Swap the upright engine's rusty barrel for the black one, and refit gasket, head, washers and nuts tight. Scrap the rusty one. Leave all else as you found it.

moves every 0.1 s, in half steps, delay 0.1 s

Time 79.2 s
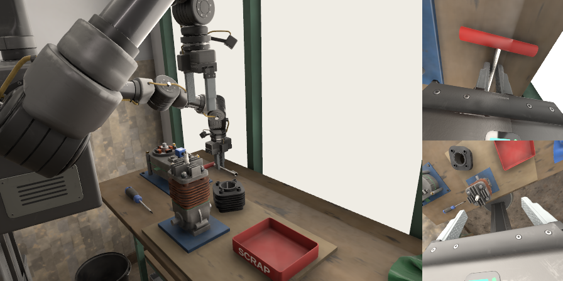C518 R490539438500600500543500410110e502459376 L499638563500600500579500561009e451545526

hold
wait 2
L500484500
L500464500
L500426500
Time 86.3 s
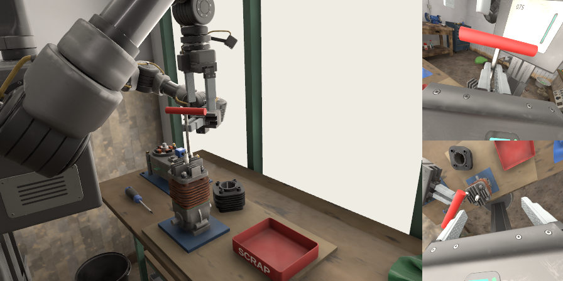C518 R490539438500600500543500410110e502458376 L477560460462500408408500538010e434531544

R493500512500514500460 L498502500
R484500529500530500460 L498504500
R473500550500550500460
R466500564500564500460e472506564
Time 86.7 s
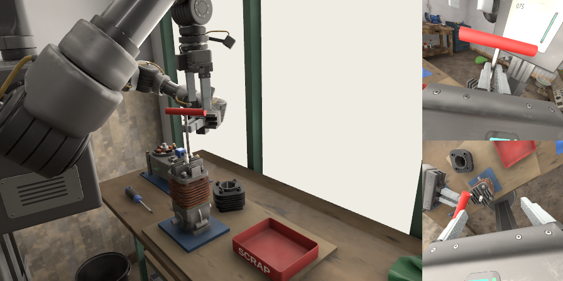C518 R487539443500600500525500403093e501459381 L477560460462500408408500538010e434532544

R460500571500572500460e456496567
R460500571500572500471e454498567
R466506562500566500500e466510562
R471518552500554500500 L500500498
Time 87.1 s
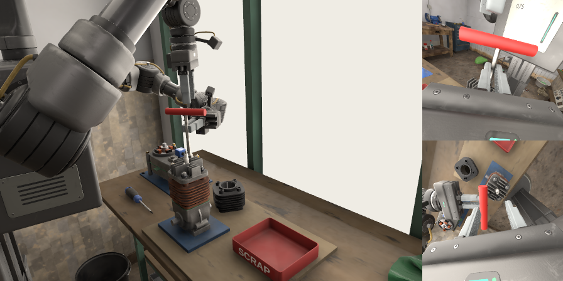C518 R479539457500600500476500403050e492460395 L477560460462500408408500538010e434532544

R484536531500532500500
R495550512502514500500
R500552500
R500540498502500500460
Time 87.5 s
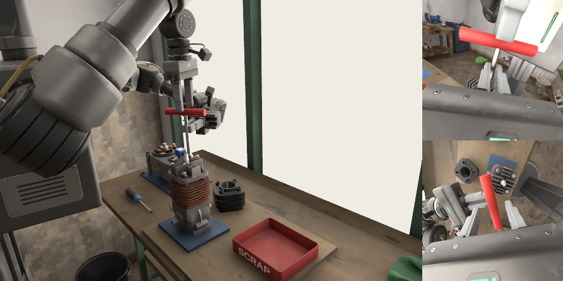C518 R477548461500600500462500408050e494466401 L477560460462500408408500538010e434532544

R500522498500498500460
R498508500500498500460
R498500500500500500468
hold
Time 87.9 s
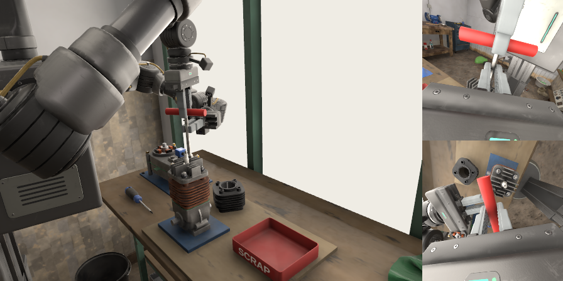C518 R477551461500600500462500407019e495468402 L477560460462500408408500538010e434532544

hold
hold
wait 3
R500500498
R500498496
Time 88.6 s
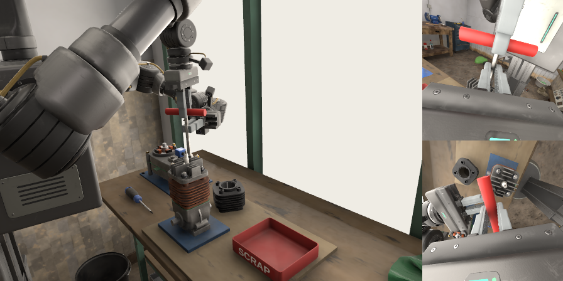C518 R477551461500600500462500408019e495468402 L477560460462500408408500538010e434532544

hold
hold
hold
L500500500500500500512
hold
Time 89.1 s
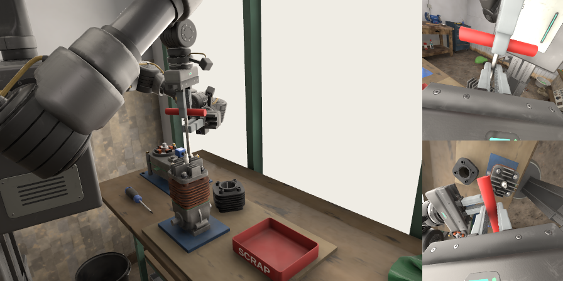C518 R477551461500600500462500408019e496468401 L477560460462500408408500538010e434532544

hold
hold
hold
hold
L500498498500494500500
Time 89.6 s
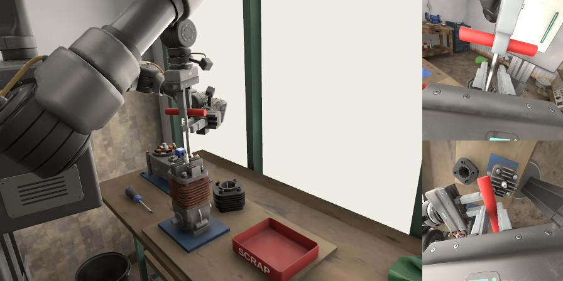C518 R477551461500600500462500408019e496468401 L477560460462500408408500538022e434532544

L500498494500484500500
L501498492500472500500
L501496490500464500500
L501496490500458500500
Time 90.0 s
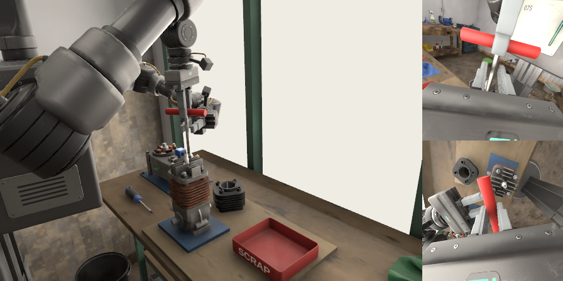C518 R477551461500600501462500408019e496468401 L477560458478500402402500522022e427532549

L503496490500458500500e444496530
L503496492500458500500
L503496492500458500500
R500500498500478500500 L504496494500462500500
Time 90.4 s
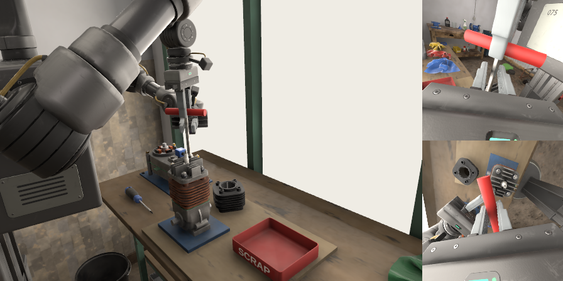C518 R477551461500600500462500408019e496468401 L478559457508500400400500492022e415532555

R500500498498442500500 L504498494500466500500
R500498498498414500500 L502498496500476500497
R500498498498404500500e480478495 L500498498500488500500
R500498498500420500540
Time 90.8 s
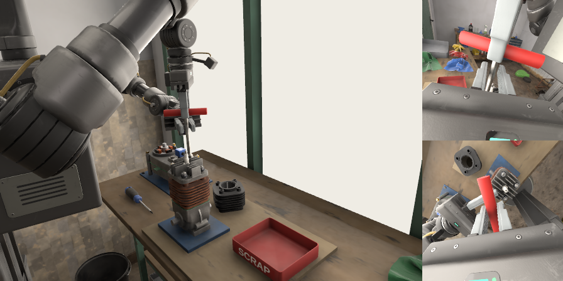C518 R477551461500600500512500401019e494465401 L478559456525500403403500475019e409533557

R500498496500456500540 L500500498500500500497
R500496494500486500540
R497496490498500500540 L500500500500500500497
R491498481500502500540
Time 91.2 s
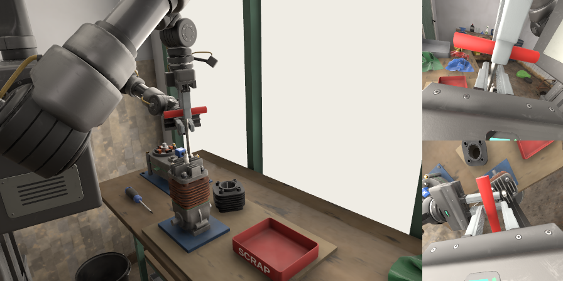C518 R477551460500600500531500405049e493464400 L478559456525500403403500475013e409533557

R482500467500502500540 L500500500500500500497
R475500453500500500540
R473500448500500500533 L500500498500500500497
R478500443
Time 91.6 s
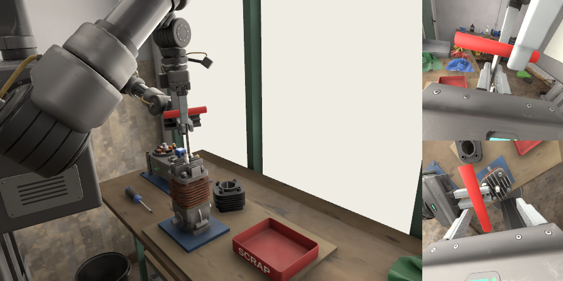C518 R473551452500600500530500405106e496462395 L478559456525500403403500475010e409533557

R488500441498498500500
R516500437498496500500
R552500433500496500500e534494430
R583500449500496500500
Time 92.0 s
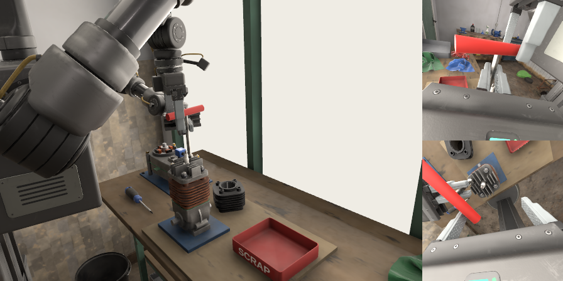C518 R475551439500600500533500405110e501461384 L478559456526500403403500474010e409533557

R601498488500494500500
R591500538498494500500
R563498582500496498500
R514500599500496498500 L496500504
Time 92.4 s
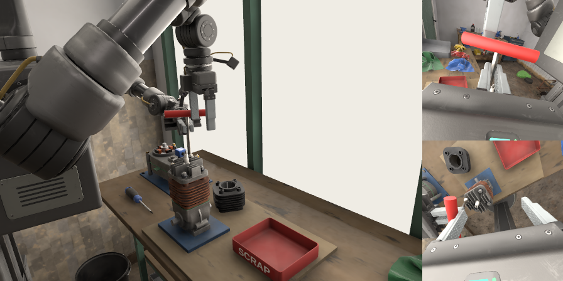C518 R491551441499600500537500407110e505463380 L479559455526500403403499474010e409533557

R464500594500496498500 L496500502500502498500
R428500561500496498500
R407500514502494500500e466490530
R414498463502494500500e489484491
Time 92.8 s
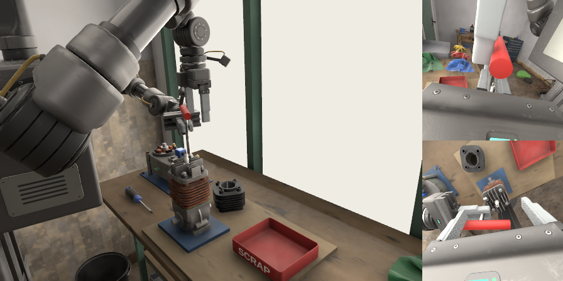C518 R481551457500600500540499408110e496464397 L478559457525500403403500475010e409533557

R441498422502494500500e515484457
R488498405500494500500e536490432
R536500410500494502500e545496417
R576500439498494502500
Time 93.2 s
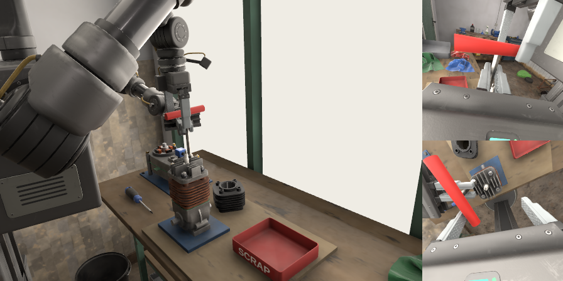C518 R476551440500600501544500410110e501462385 L478559456525500403403500475010e409534557

R599500480498494500500
R594500530498494500500
R569500576500496500500
R524500597500496498500
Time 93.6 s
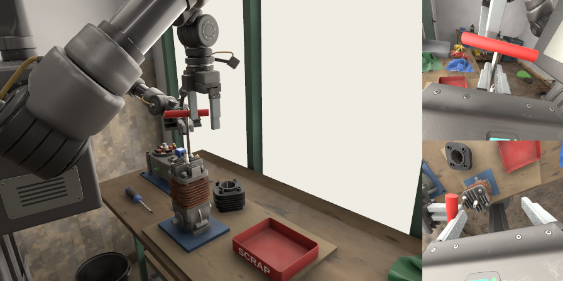C518 R494551443499600500548500412110e505465383 L479559456525500403403499475010e409534557

R474500598500496498500
R432500568502494498500
R405500524502494500500e464492536
R410498474502494500500
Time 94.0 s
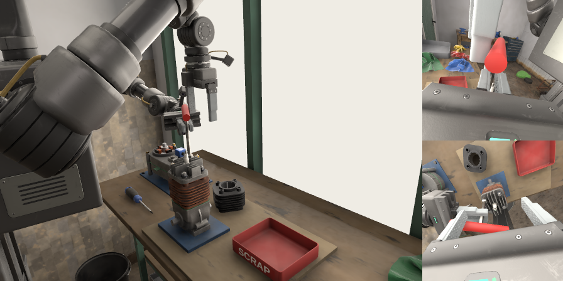C518 R484551458500600499551499414110e497465397 L478559457525500403403500475010e409534557

R432498430502494500500
R478498407500494500500
R528500406500494502500
R570500433500494502500
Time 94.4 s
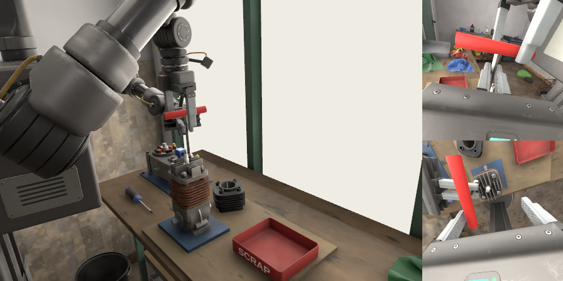C518 R477551442501600500555500416110e502463386 L478559456525500403403500475010e409534557

R596500472498494502500
R596500524498494500500e510508495
R577500571500496500500e489508543
R534498598500496498500
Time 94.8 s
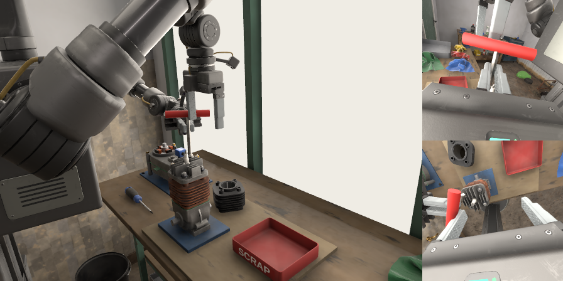C518 R493551441499600500559500419110e506465380 L479559456526500403403499474010e409534557

R484500601500496498500
R441500576502496498500
R410500534502494498500
R411498484502494500500
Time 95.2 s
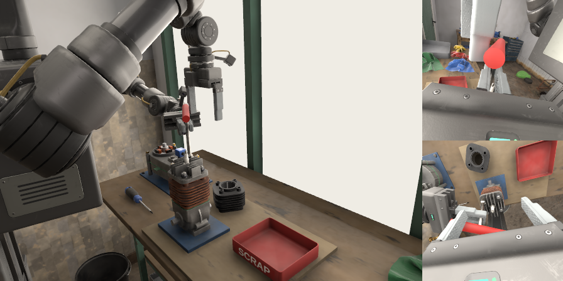C518 R486551459500600499562500421110e497466397 L478559457525500403403500475010e409534557

R430498436502494500500
R472498412500494500500
R518500405500494502500
R562500428500494502500e541496421
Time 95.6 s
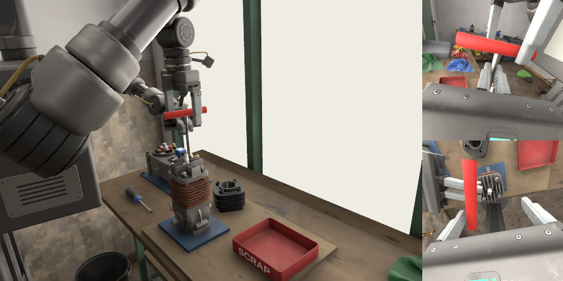C518 R479551444501600500565500424110e502464387 L478559456525500403403501475010e409533557

R592500464498494502500
R597498516498494500500
R580500563500496500500
R542500594500496498500
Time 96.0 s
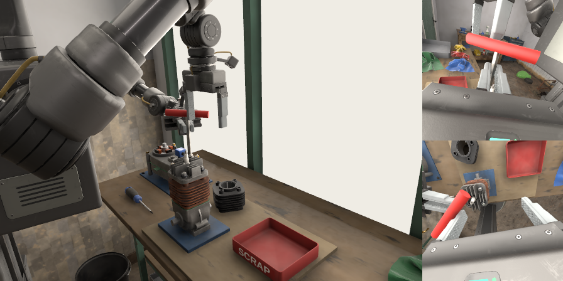C518 R496551444499600500569501427110e506466384 L479559456525500403403499475010e409534557

R494500603500496498500
R447500581500496498500
R412500542502496498500
R407498492502494498500
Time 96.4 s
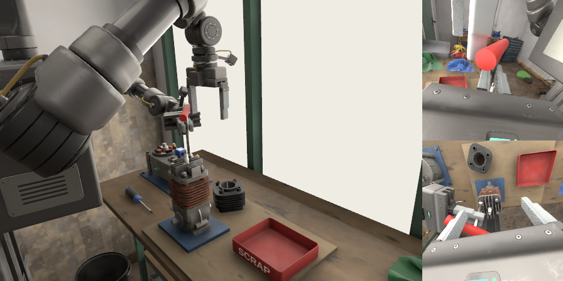C518 R491551459500600499570499429110e499467396 L478559457525500403403500475010e409533557

R424498445502494500500e504482472
R455498423502494502500
R485500427500496502500
R503500454
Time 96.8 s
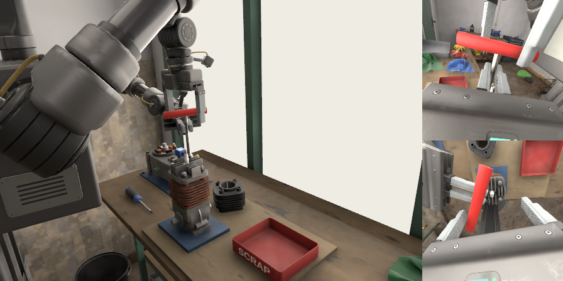C518 R478551448500600501573500432110e500464391 L478559455525500403403500475010e409533557

R505500488498498500500
R501500518
R496500538
R495500550500500500460
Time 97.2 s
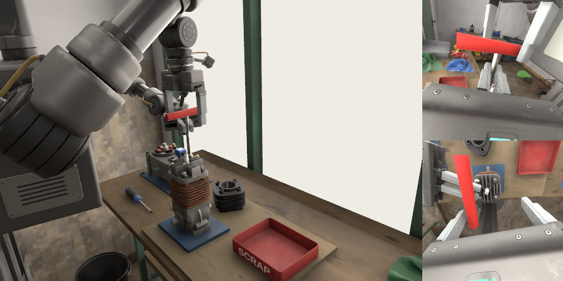C518 R478551448500600500574500433110e501464390 L478559456525500403403500475009e409533557

R496500556500500500460
R497500546500500500460
R498500524500500500460
R498500506502500500460
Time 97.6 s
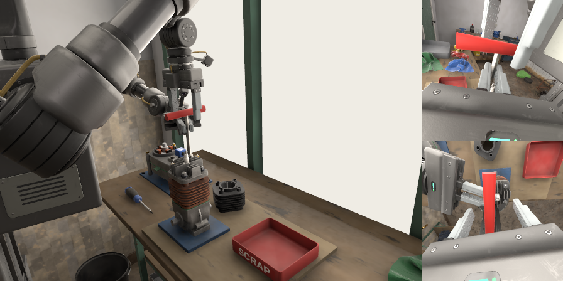C518 R477551458500600499574500433065e496466399 L478559456525500403403500475009e409534557

R500498498502500500460
R500498498500500500460
R500500500500500500464
hold
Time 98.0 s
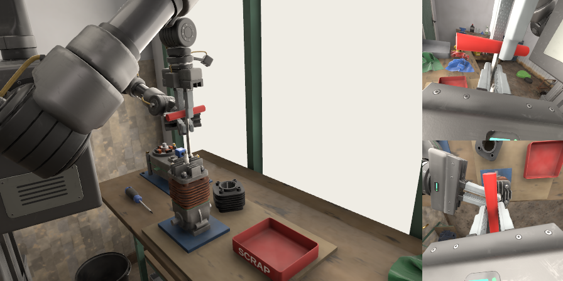C518 R477551458500600500574500433019e496466399 L479559456525500403403500475010e409533557

hold
R501500508
R501500516
R499500516
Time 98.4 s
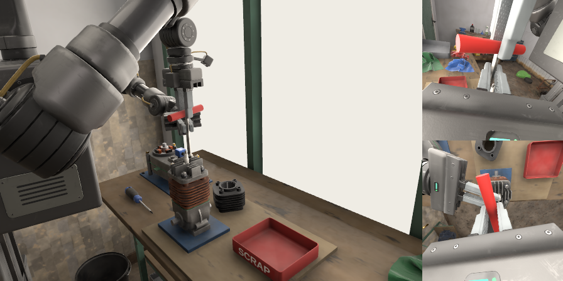C518 R477551459500600499574499433019e495466400 L479559456525500403403500475009e409533557

hold
R500500506
hold
hold
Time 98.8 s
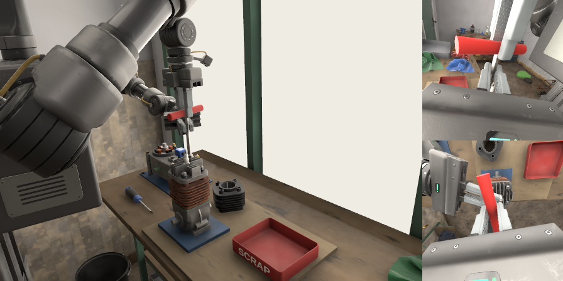C518 R477551460500600499574499433019e494466401 L478559457525500403403500475009e408533557

L498498492500500500513
L498498492
hold
hold
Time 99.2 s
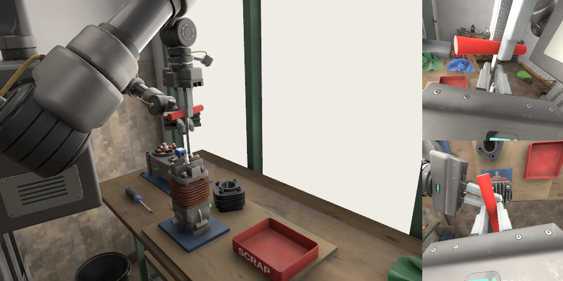C518 R477551460500600499574500433019e494466401 L478559456525500403403500475022e409533557

hold
hold
hold
hold
R500492502
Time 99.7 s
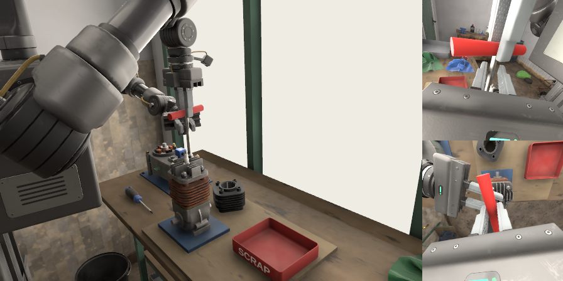C518 R477551460500600499574500433019e494466401 L478559456525500403403500475022e409533557

R500480502
R500464500
R500450500
R503452492500516500500 L505500492
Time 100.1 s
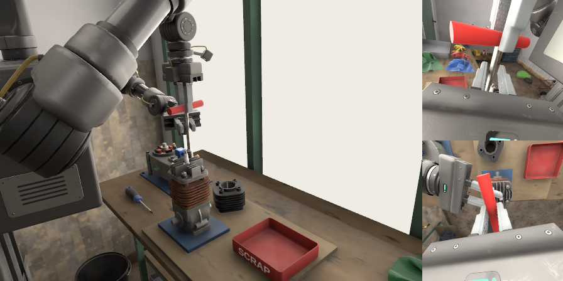C518 R477546460500600500574500433019e493464400 L478559456525500403403500475022e409533557

R513466479500546500500 L515500479
R522484467500576500500e514488465 L524500468
R527496458500592500500e520490461 L532502460
R527500456500596500500e526500462 L531500458
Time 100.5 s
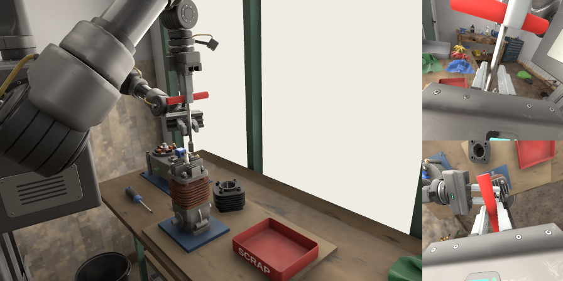C518 R480540456500600500544500410019e494461395 L482559452525500403403500475022e413534555

R525500458500596500500e524498460 L530500460
R518510469500584500500e518500471 L522500471
R509524483500564500500e519510491 L511500485
R502534496500546500500e520522507
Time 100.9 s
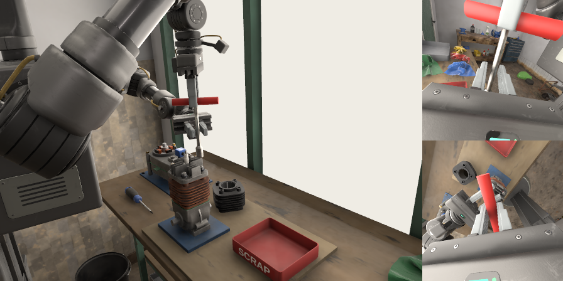C518 R485542448500600500484500401019e498460387 L487559444525500403403500475022e422536551

R498534502498534500500e517524511
R498524502500522500500e510518507 L500500500
R498512500500510500500e506508504
Re502500500
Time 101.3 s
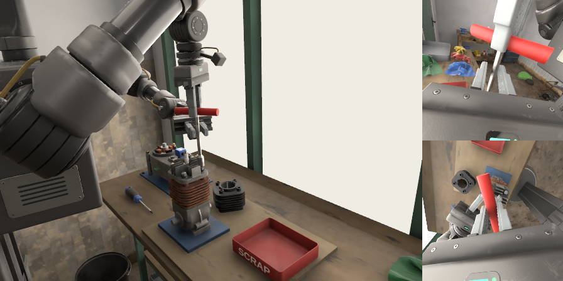C518 R485548449500600500462500407019e502465389 L487559444525500403403500475022e422536551

hold
R500498498500500500500 L498500500
R500498500
R502500502
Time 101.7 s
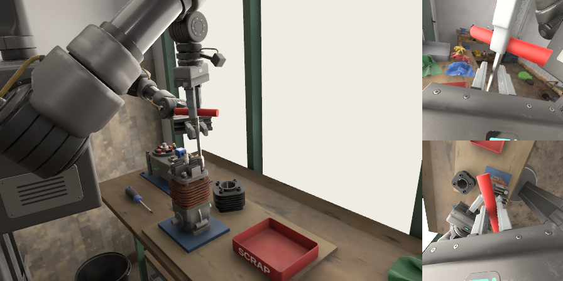C518 R485548448500600500462500407019e502465389 L487559444525500403403500475022e422536551

hold
R502502502
R500504502
R500506502
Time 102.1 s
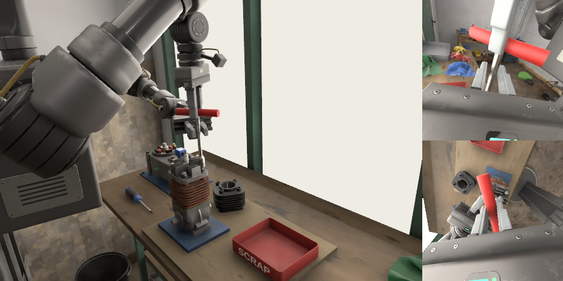C518 R485549449500600500462500407019e502465389 L487559444525500403403500475022e422536551

R500506500
R500504500
hold
hold
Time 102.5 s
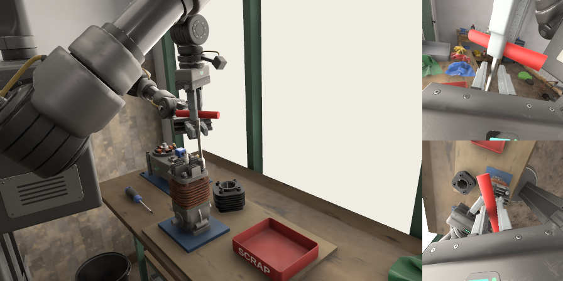C518 R485550449500600500462500407019e503466390 L487559444525500403403500475022e422536551

hold
R500502498
R500504498500494500500 L500500500500500500497
R500504500500462500500
R500500500500426500500
R500498500500406500500
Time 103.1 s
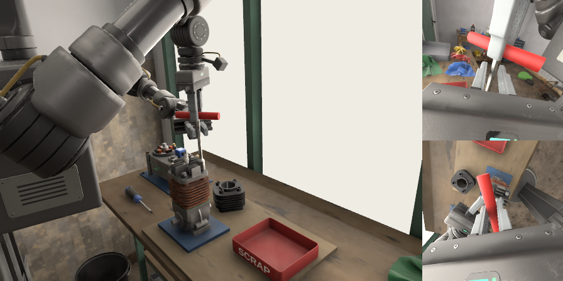C518 R485551449500600500478500402019e502466390 L487559444525500403403500475019e422536551

R500500500500406500540e486482495 L498500500500500500497
R502500500502438500540
R504500498502474500540 L500500500500500500497
R502500494500496500540
